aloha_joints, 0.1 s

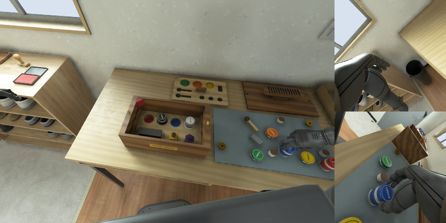R joints 74 101 -115 84 145 -57 -124, 275 -531 932, 10 -3 -99, 30 95 0, 42, tips 13 13 104, 20 68 105, 5 67 105, -8 34 55, -18 33 49. L joints 122 86 -129 92 100 -46 -13, 500 479 1091, 0 0 -100, -97 26 0, 81, tips 13 10 103, 18 -89 104, 3 -90 105, -11 -90 102, -24 -88 86. Torso joints 835. Base. Head -9 54. Camera 124 -11 1495, 58 -9 -81, -15 -99 0
[2.130, 1.501, -2.250, 1.612, 1.740, -0.811, -0.227, 1.00, 0.013, 0.010, 0.103, 0.018, -0.089, 0.104, 0.003, -0.090, 0.105, -0.011, -0.090, 0.102, -0.024, -0.088, 0.086, 1.294, 1.760, -2.006, 1.474, 2.537, -0.988, -2.160, 0.52, 0.013, 0.013, 0.104, 0.020, 0.068, 0.105, 0.005, 0.067, 0.105, -0.008, 0.034, 0.055, -0.018, 0.033, 0.049, 0.835, 0.000, 0.000, 0.000, -0.150, 0.948]

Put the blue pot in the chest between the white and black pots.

[2.130, 1.502, -2.250, 1.612, 1.739, -0.812, -0.227, 1.00, 0.013, 0.010, 0.103, 0.018, -0.089, 0.104, 0.003, -0.090, 0.105, -0.011, -0.090, 0.102, -0.024, -0.088, 0.086, 1.291, 1.745, -2.029, 1.461, 2.559, -0.972, -2.185, 0.45, 0.013, 0.015, 0.104, 0.020, 0.066, 0.105, 0.005, 0.066, 0.105, -0.008, 0.034, 0.055, -0.017, 0.033, 0.049, 0.835, 0.000, 0.000, 0.000, -0.147, 0.947]
